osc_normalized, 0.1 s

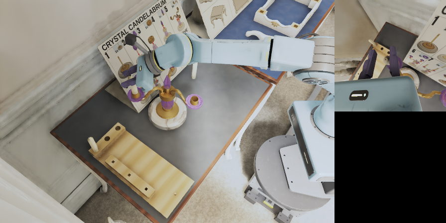R 827 0 279, 85 -2 -53, -1 -100 2, 31. Camera 708 526 878, 0 -55 -84, -100 1 -1

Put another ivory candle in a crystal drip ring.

[0.099, 0.113, -0.005, 0.000, -0.100, -0.026, 0.03]
